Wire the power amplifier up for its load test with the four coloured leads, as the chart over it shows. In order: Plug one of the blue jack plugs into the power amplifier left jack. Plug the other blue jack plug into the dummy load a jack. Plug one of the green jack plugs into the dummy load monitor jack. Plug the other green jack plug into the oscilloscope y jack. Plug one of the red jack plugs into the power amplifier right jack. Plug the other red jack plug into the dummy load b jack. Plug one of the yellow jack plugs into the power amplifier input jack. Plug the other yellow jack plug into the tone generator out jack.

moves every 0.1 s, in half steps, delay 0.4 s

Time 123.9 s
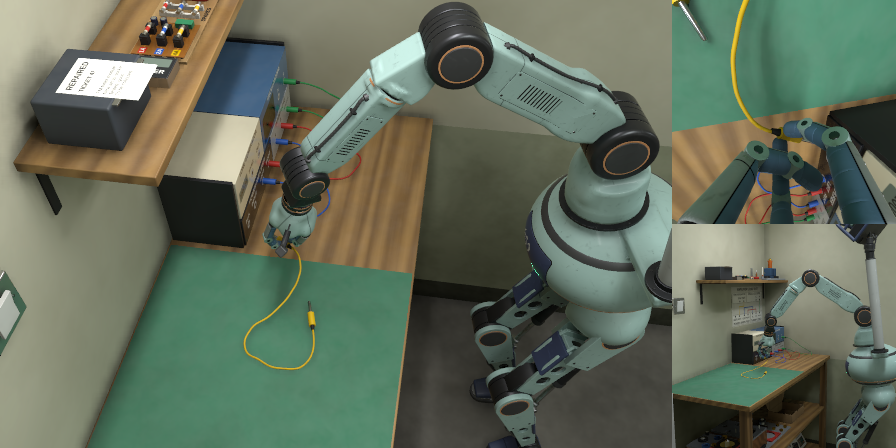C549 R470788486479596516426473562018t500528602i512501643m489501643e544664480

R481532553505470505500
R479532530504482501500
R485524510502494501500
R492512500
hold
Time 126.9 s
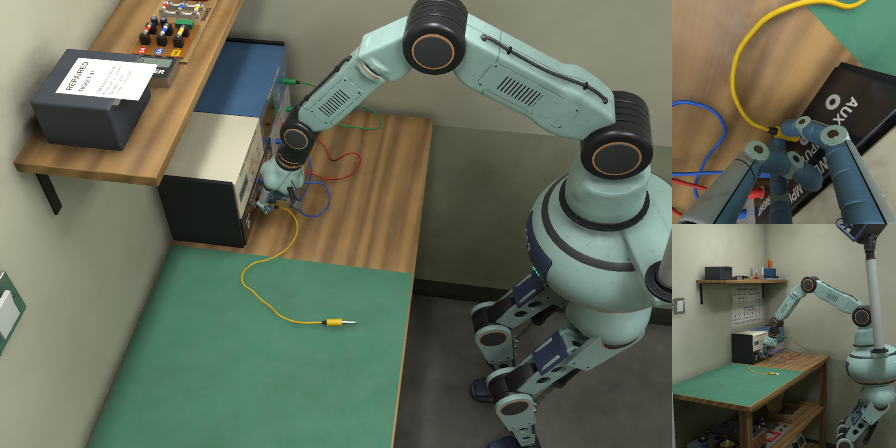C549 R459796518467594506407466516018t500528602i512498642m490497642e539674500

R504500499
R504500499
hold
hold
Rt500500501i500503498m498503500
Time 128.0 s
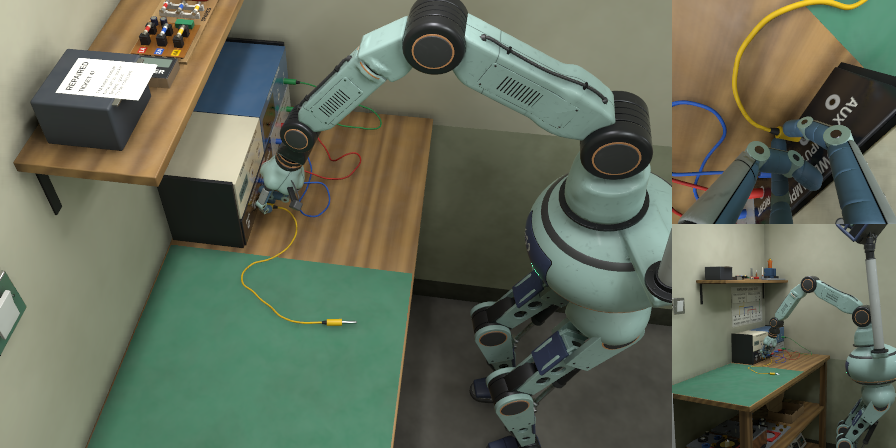C549 R459796518466594506407466516023t500528602i516502641m485502642e539674500

Rt500500501i497502504m503502503
Ri497501502
hold
hold
R518506497
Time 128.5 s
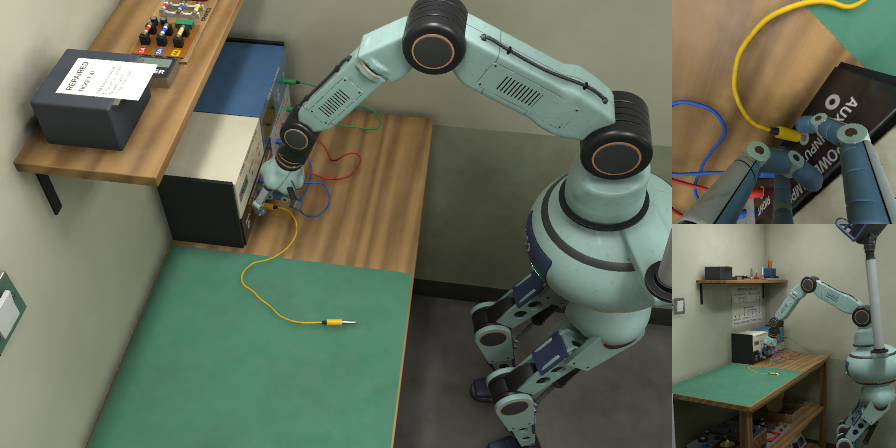C549 R459796518466594506407466516036t500528601i523511644m477510645e539674500

R533510493
R524506494
hold
R500500500
hold
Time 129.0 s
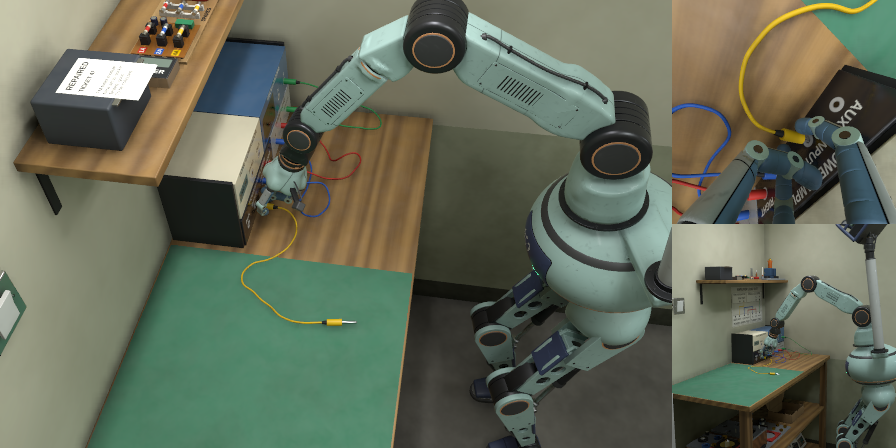C549 R462796518466594506407466516033t500528603i520512646m480511646e539673500

Ri492495500m509495500
Ri482490492m518490492
Ri481489491m519490491
Ri481489489m519490489
Ri481491487m519491487
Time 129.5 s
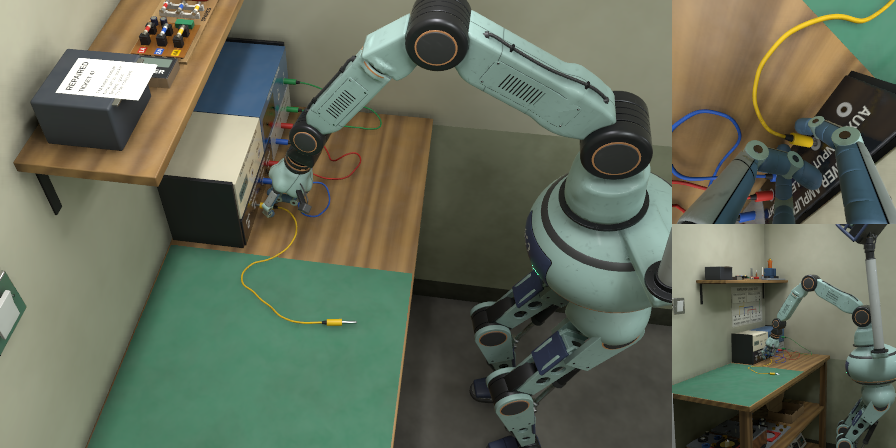C549 R464797517466594506407466516033t500528603i520511646m480511646e540672500

Ri480492486m520492486
Ri481494486m519495487
Ri481496487
hold
hold
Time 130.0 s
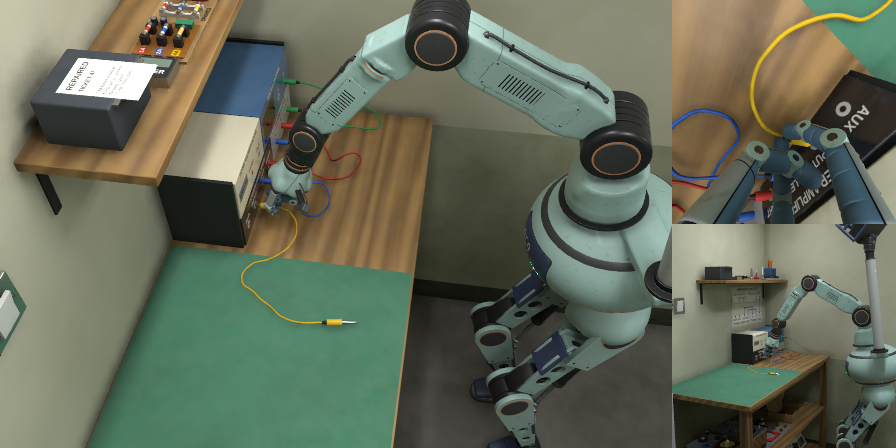C549 R463797517466594506407466516014t500528603i509501642m491501642e540672500

R494500500
R483500501
R476500504
R472500505
R467500505
R465500507
R463500506
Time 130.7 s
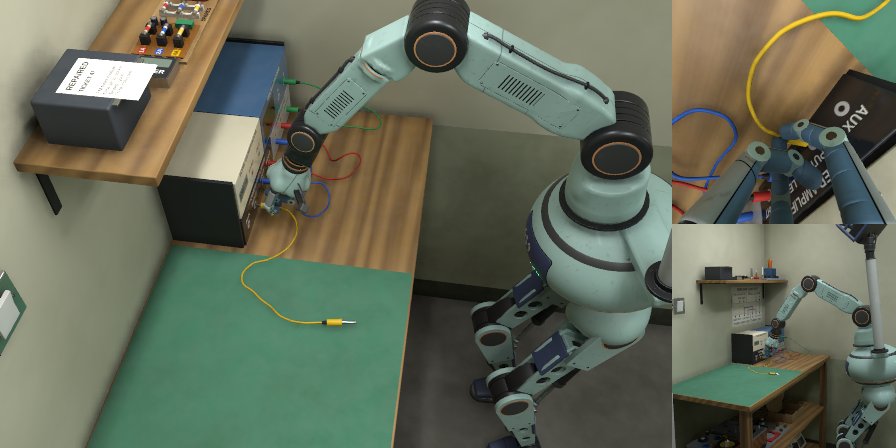C549 R462797517467594506407466516014t500528603i508498640m491498641e539673500

R469502506
R479500502
R483500501
R498500499t500500499
R513500497
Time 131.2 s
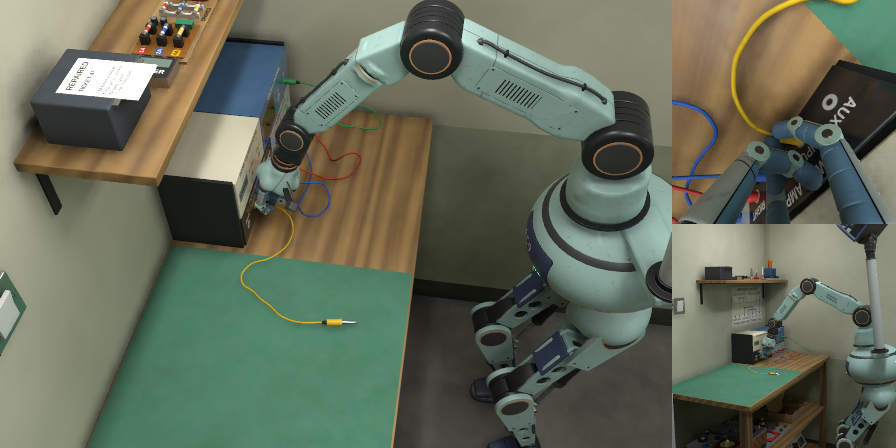C549 R456797518467594506407467516021t500528603i508490637m491490637e537677500

R518500497
R515502498
R511502499
hold
hold
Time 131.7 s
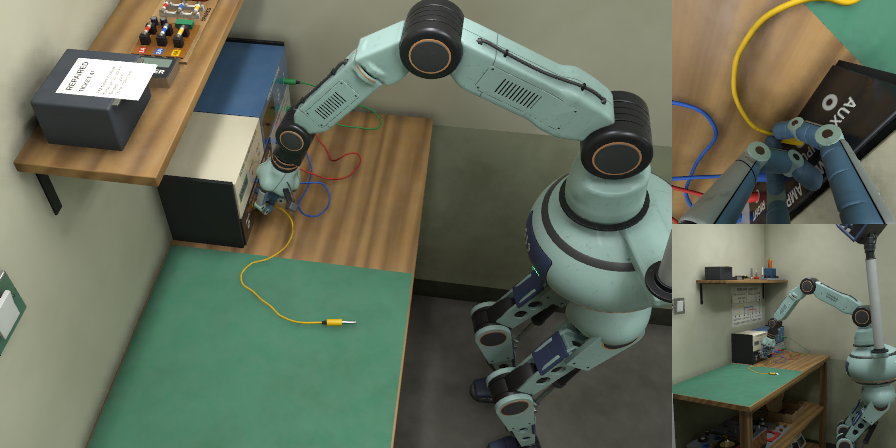C549 R457797518467594506407466516017t500528602i507493638m491493639e538676500

Rt500500501i502503501m498503500
Ri510506499m490506499
Rm490506499
Ri510505498m490505498
Ri515510503m485511503
Rt500500499i513511506m488511505
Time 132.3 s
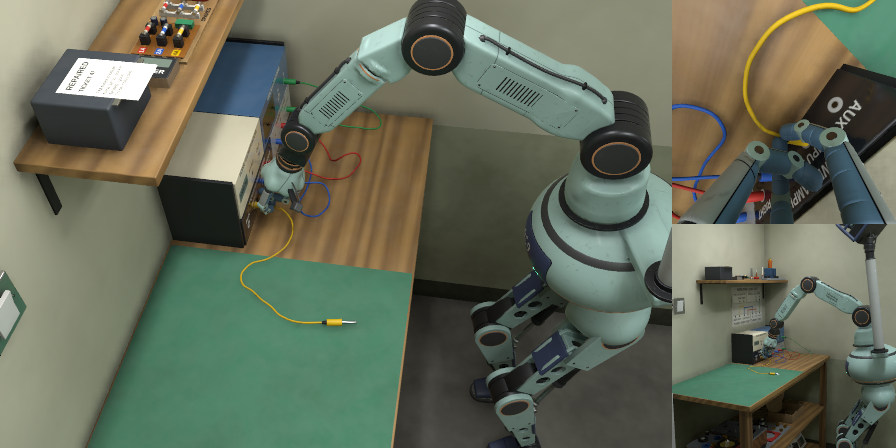C549 R459797518466594506407466516014t500528602i508499641m491499641e539674500

Ri508509506m492509506
Ri503505504m498504504
Ri500502502
Rt500500501
Rm501500500
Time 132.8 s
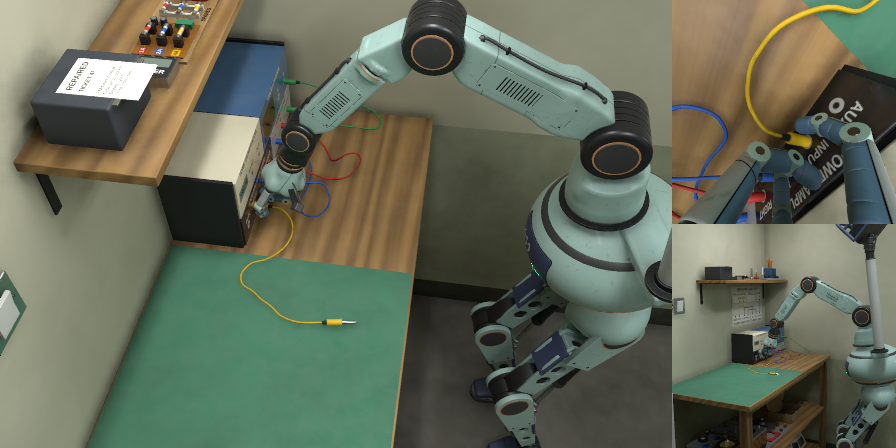C549 R460797518466594506407466516043t500528602i527513644m472513644e539674500

hold
R502498499
R504488499
R509476496500496500500
R516464488503486497500
R521460477508476492500
R520468464511462489500
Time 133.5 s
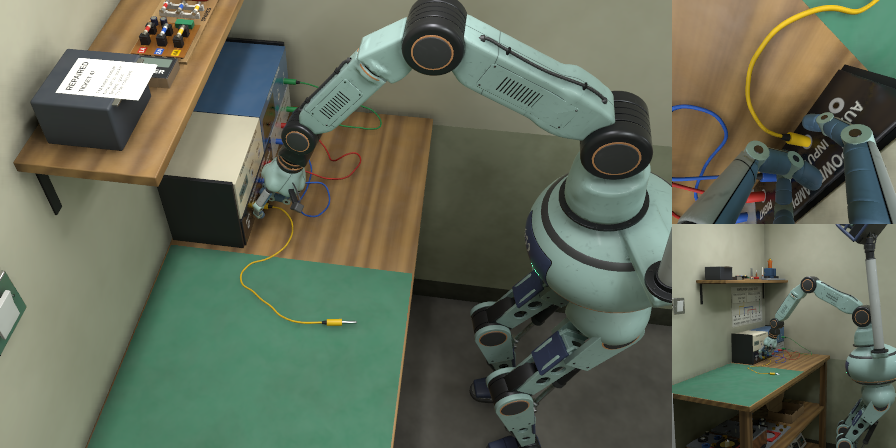C549 R460797518466594506407466516046t500528602i528516646m472516647e539674500

R518480457514450485500
R516488457515446483500
R514490456513444485500
R514492456511444484500
R515492454511444484500
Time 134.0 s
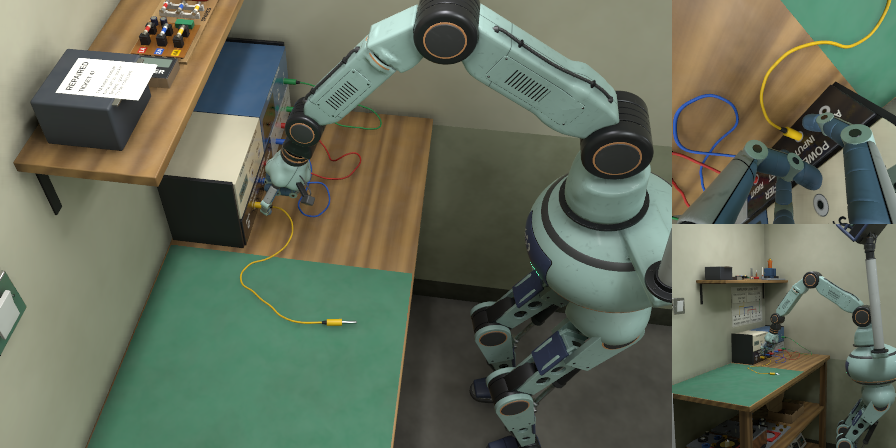C549 R464788513470595505405470497046t500528603i528516646m472516647e543666497

R515492454510444486500
R514492456508444486500
R514492456506444485500
R515494454504444485500
R514496456502444486500
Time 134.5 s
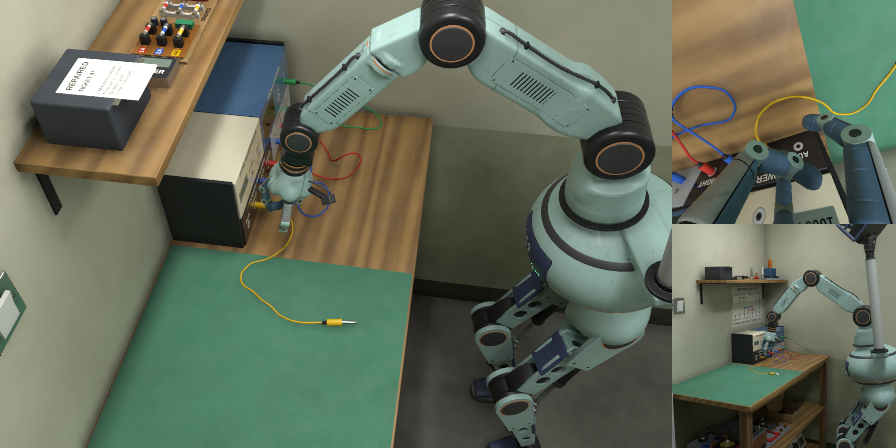C549 R469786501482598504417487445046t500528603i528516646m472516647e544664491

R514498456502444486500
R514498456501442488500
R515498454499442487500
R517500455497444487500
R514502456497444487500
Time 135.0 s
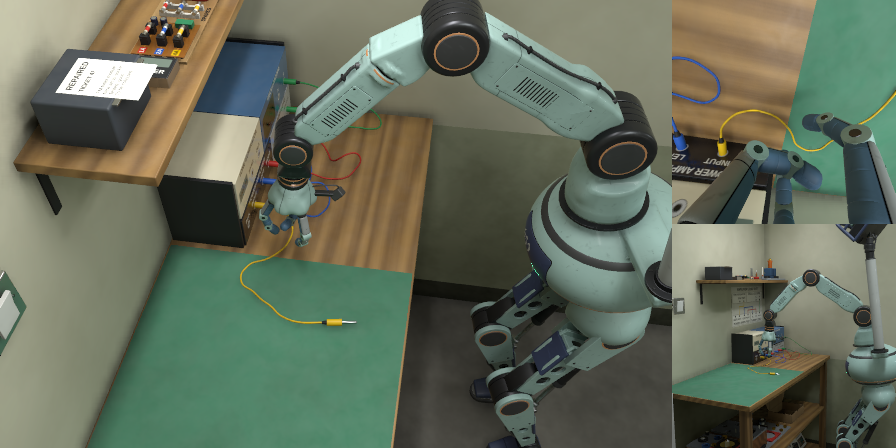C549 R474784487494600502461500408046t500528603i528516646m472516647e543664484

R514504456496442486500
R516506457493444488500
R514506456493444488500
R515506454493442488500
R515508454491442489500
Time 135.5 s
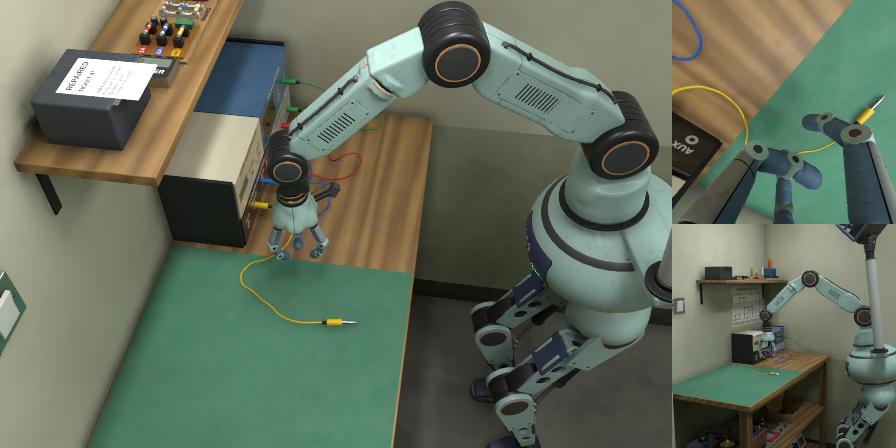C549 R478784475506600501515500401046t500528603i528516646m472516647e542667479

R517510455487444488500
R516510457487446488500
R514510456487444488500
R512508456484444489500
R514510456482446489500
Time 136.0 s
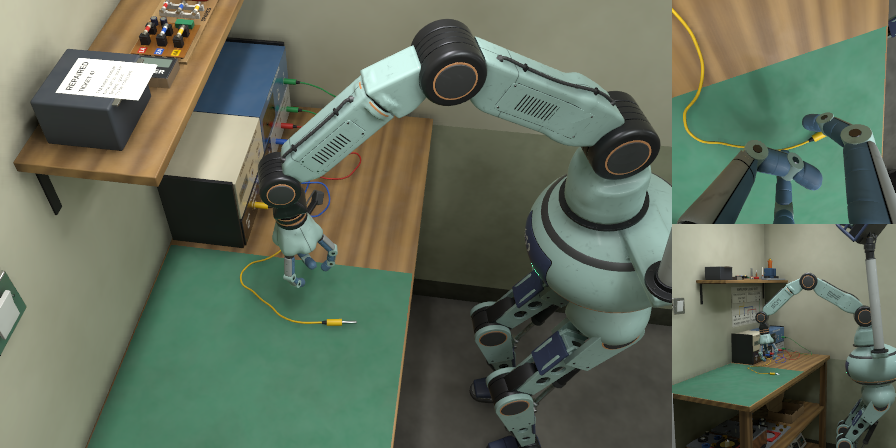C549 R483785464516599500559490420046t500528602i528516646m472516647e541670474

R516510459484448491500
R515510461484452491500
R511506470488464492500
R505504483491478495500
R502502492494490498500
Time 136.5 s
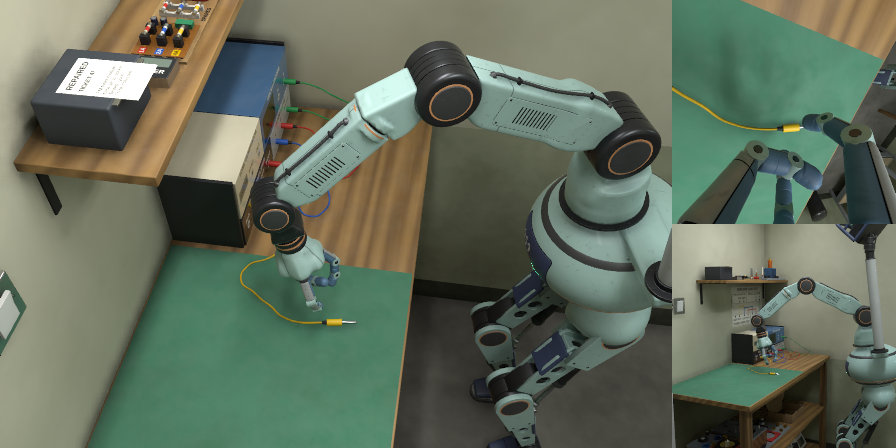C549 R487788452528596498589473462046t500528603i528516646m472516647e538676469

hold
R500500500500500500500
hold
R500504500
R502522499500494500500
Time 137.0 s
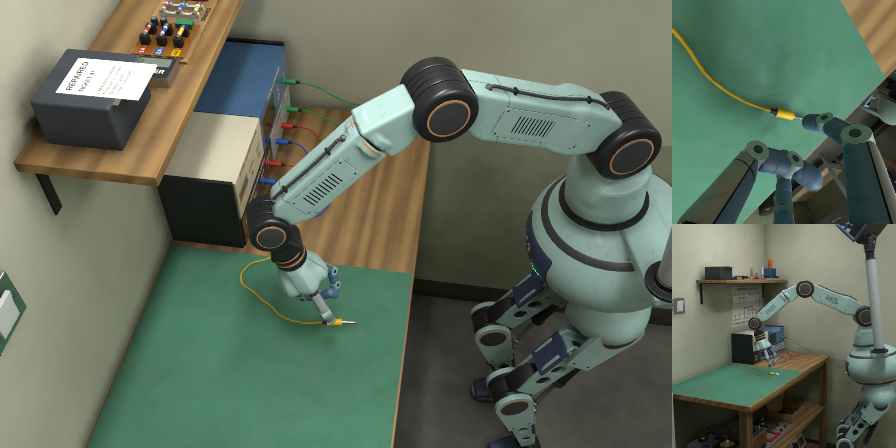C549 R490789445534594497594466493046t500528603i528516646m472516647e537680465

R507542498500490500500
R507552498500490500500
R502548499500494500500
R500538500
R500522500
hold
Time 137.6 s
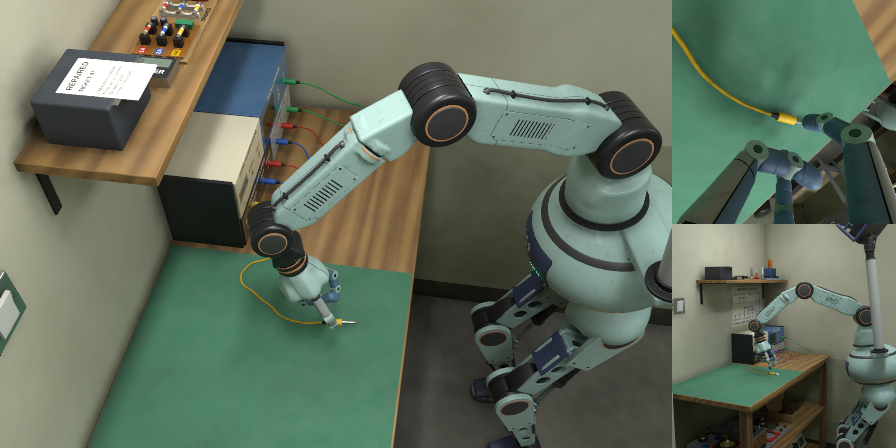C549 R490794445534594499594466496046t500528603i528516646m472516647e536683464

hold
hold
R500500500500498500500
hold
hold
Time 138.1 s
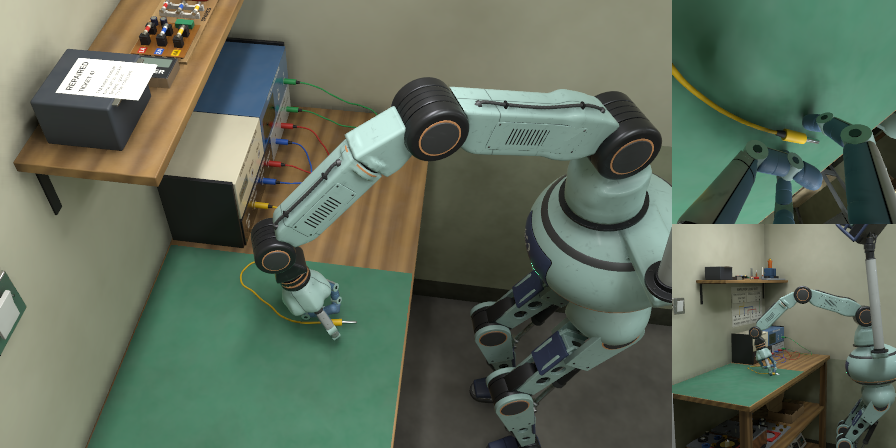C549 R491802445534594499594466499046t500528603i528516646m472516647e534688463

Ri492495500m508496500
Ri487493500m513493500
Ri483490495m517490495
Ri482490493m518490493
Ri482490492m518490492
Ri484491492m517491492
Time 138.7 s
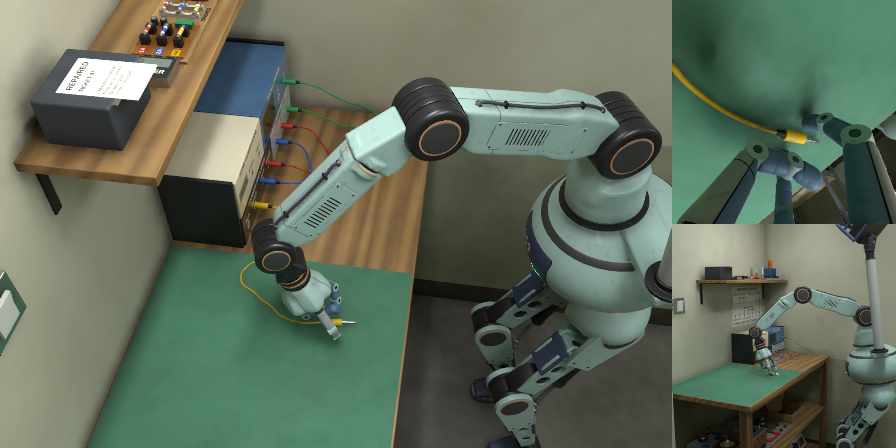C549 R491802445534594500594466500041t500528602i525514647m475514647e534688463

Ri482493491m518493491
hold
Ri482497491m517496491
Rt500500499
hold
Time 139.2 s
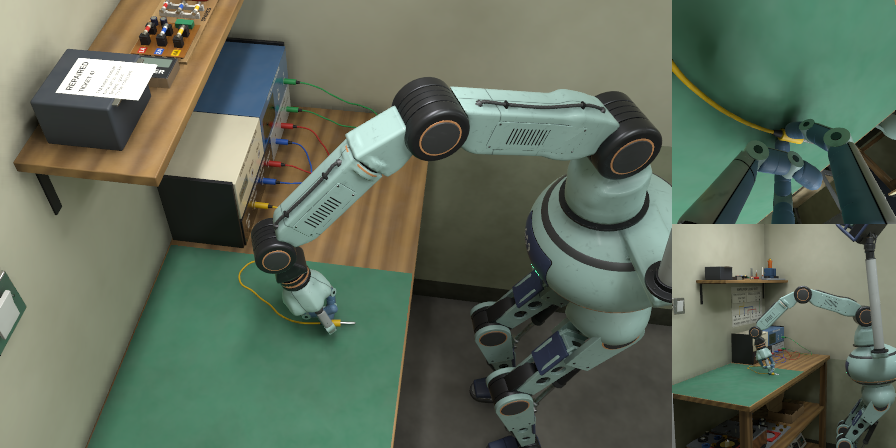C549 R491802445534594500594466500018t500528603i511503643m489503643e534688463

hold
R498490501
R499472502500502500500
R501448504502506501500
R499434510506510502500
R495444526511526505500
R491462541514544508500
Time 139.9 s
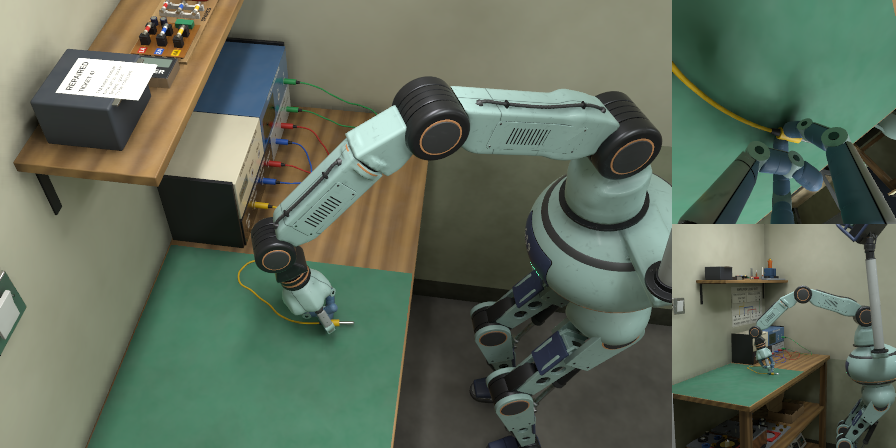C549 R491801445534594500594466500018t500528602i511502643m489501644e535687463

R488478549516552511500
R490486551518554511500
R491490547516552511500
R488492549515554513500
R488492549513554512500
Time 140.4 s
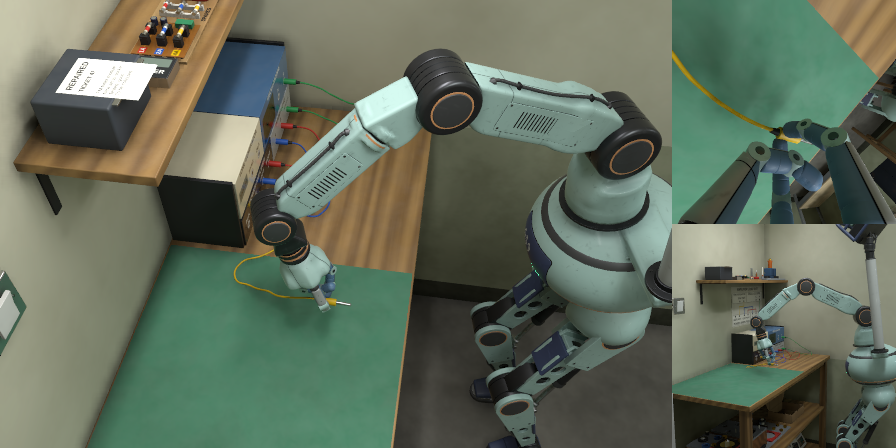C549 R489788450530595500593470479018t500528602i511502643m489501644e539676467

R490492551511556511500
R490490549511556513500
R490490551511556513500
R488490549509556513500
R490492549507554512500
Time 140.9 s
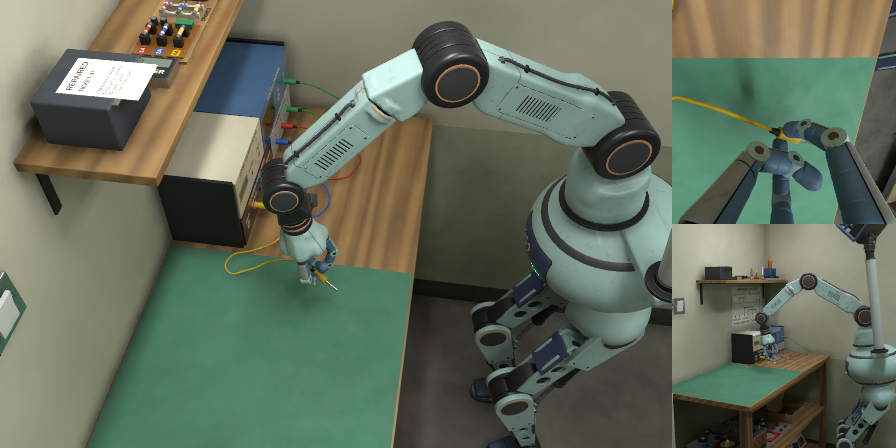C549 R486785464519598501572487432018t500528602i511502643m489501644e541669474

R490492551505556512500
R490492551504556514500
R488492549503556513500
R488490549501556513500
R490492549501556513500
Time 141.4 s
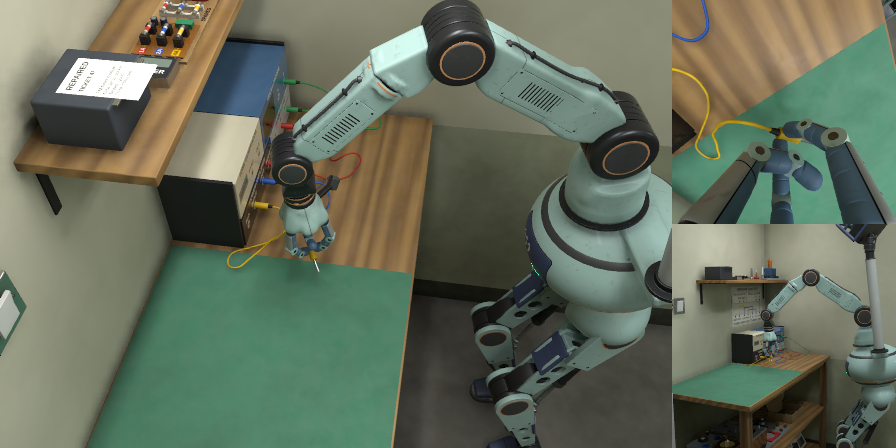C549 R483782477508600502528500404018t500528602i511502643m489501644e544663480

R490492549500556515500
R490490551498556514500
R490490549496556513500
R490492551496556513500
R490492551494556513500
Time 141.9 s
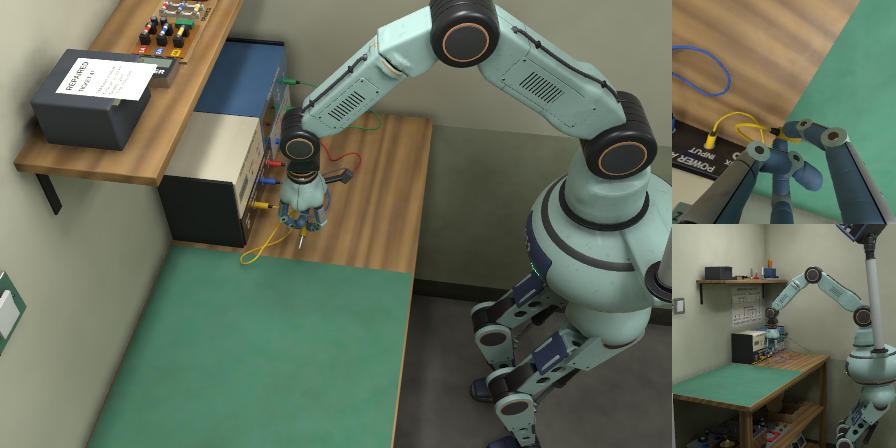C549 R480780491497600503475502403018t500528602i511501643m489501644e547660486

R488492549492556514500
R488490549492556514500
R490490549492554514500
R490492551489554516500
R490492551487552515500
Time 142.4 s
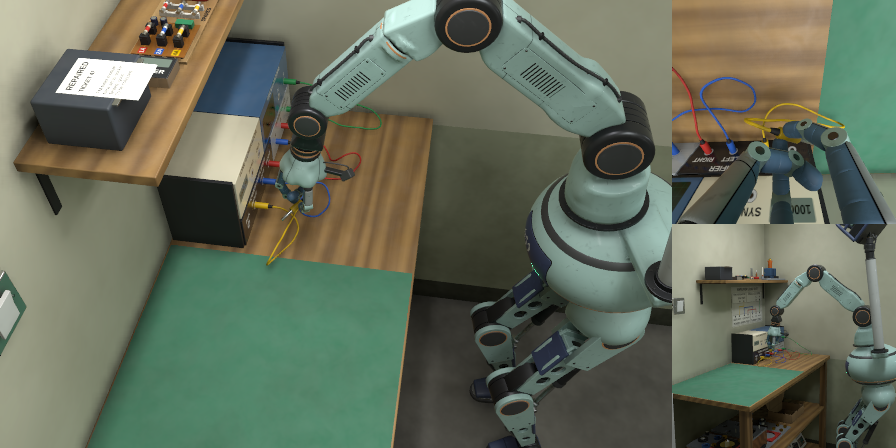C549 R477778505486599504429493430018t500528602i511502643m489501644e549657493

R490492549487552515500
R491492545486550515500
R492494543486546513500
R493496533489534509500
R495498519494522507500
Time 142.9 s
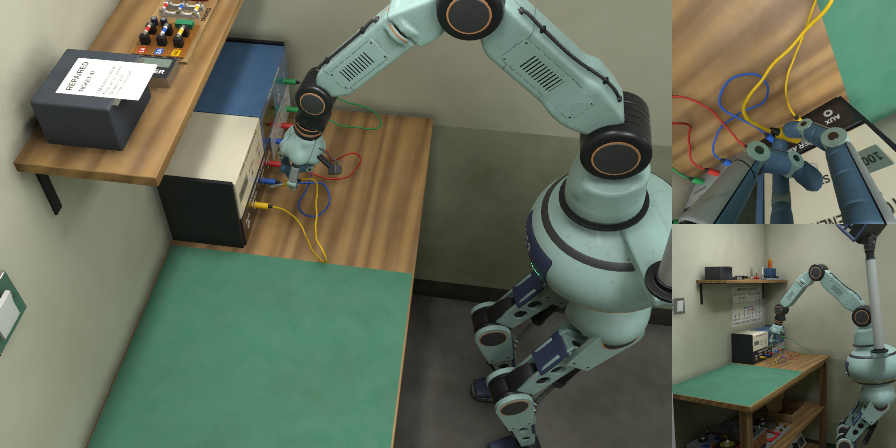C549 R473775519474597505406476476018t500528602i511502643m489501644e551656499

R498498508
R499498502
R500500500500500500500
R500500500
R499500502
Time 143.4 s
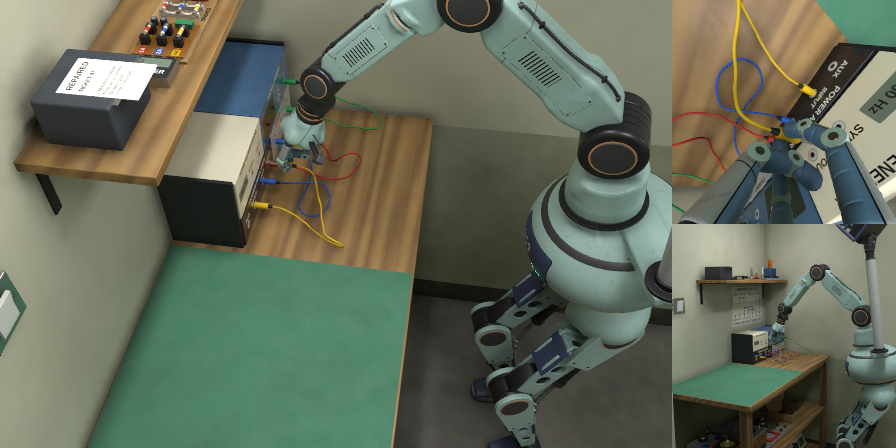C549 R471774528466594506407466514018t500528602i511501643m489501644e552656503

R499500510
R497500520
R495500524
R494500521
R490500514
R488500505
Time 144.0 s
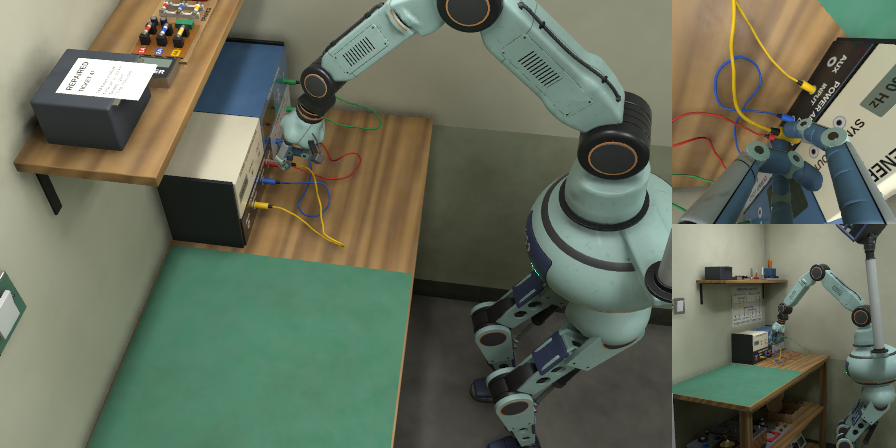C549 R471774530466594506407466515018t500528602i511501643m489501644e552656504

R487500503
R487500503
R484498506
R483498508
R486498506
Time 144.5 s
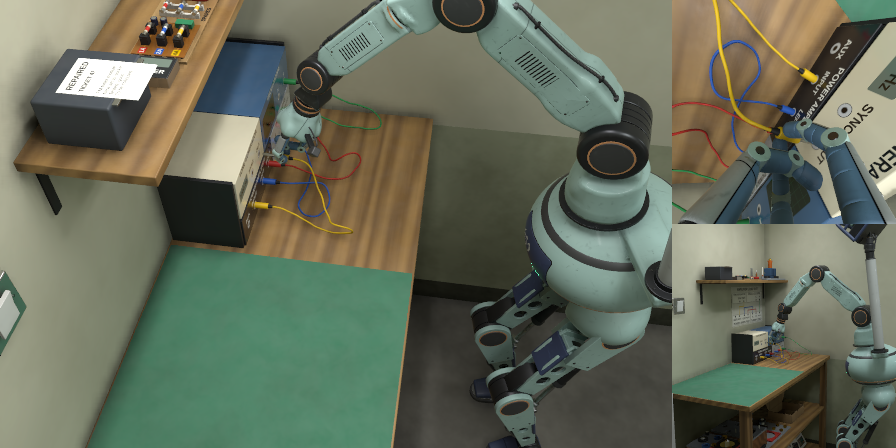C549 R468774534466594506407466515018t500528602i511501643m489501644e551658506

R487498503
R489500501
R491500502
R491500502
R489500503
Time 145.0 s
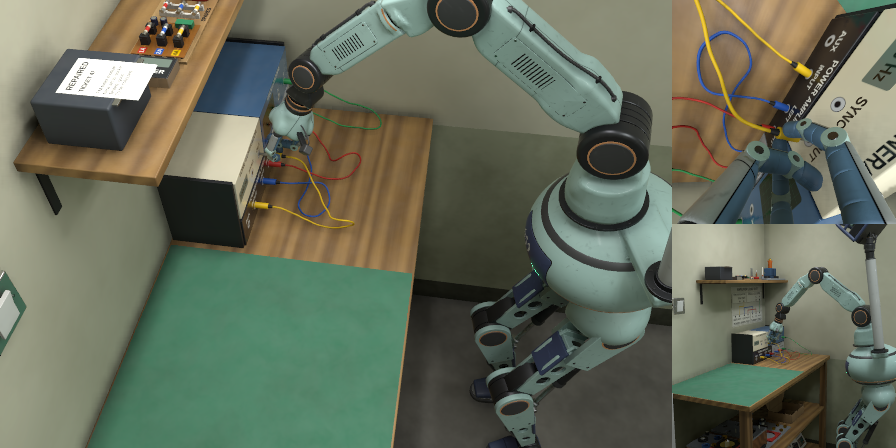C549 R464773535466594506407466515018t500528602i511501643m489501644e549660507

R489500503
R489500503
R489500501
R491500502
hold
